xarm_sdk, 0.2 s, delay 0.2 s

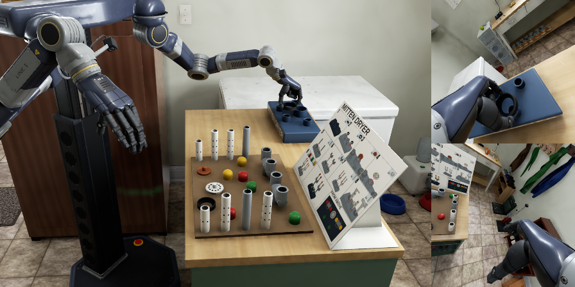R 464 -361 370, 0 0 -100, 100 0 0, 96, tips 15 -12 123, 21 106 124, 4 106 125, -13 107 122, -28 104 102. L 511 556 127, 0 0 -100, -70 -72 0, 35, tips 15 -12 124, 15 -79 125, 6 -45 62, -10 -43 56, -22 -42 51. Base. Camera 1016 -884 756, -45 75 -48, 86 52 1
right.set_servo_cartesian([464.1, -361.4, 370.4, -179.9, 0.0, 90.0])
right.set_gripper_position(850)
right.move_thumb(15.0, -12.0, 123.1)
right.move_index(21.1, 105.7, 124.2)
right.move_middle(4.0, 106.3, 125.3)
right.move_ring(-12.5, 106.7, 121.6)
right.move_little(-28.1, 104.4, 102.2)
left.set_servo_cartesian([510.9, 556.4, 127.3, 179.9, 0.1, -44.2])
left.set_gripper_position(308)
left.move_thumb(15.2, -12.2, 124.2)
left.move_index(14.6, -79.2, 125.4)
left.move_middle(6.2, -44.9, 62.4)
left.move_ring(-10.2, -43.4, 55.8)
left.move_little(-21.9, -41.6, 51.2)
base.move(0.0, 0.0, 0.0)

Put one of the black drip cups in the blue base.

right.set_servo_cartesian([464.2, -361.2, 370.5, -179.9, -0.1, 90.0])
left.set_servo_cartesian([491.6, 657.0, 127.5, 180.0, 0.3, -37.9])
left.set_gripper_position(176)
left.move_thumb(15.3, -25.7, 122.6)
left.move_index(15.9, -65.5, 123.6)
left.move_ring(-10.3, -43.7, 55.6)
left.move_little(-21.4, -41.2, 51.6)
base.move(0.0, -0.3, 0.0)
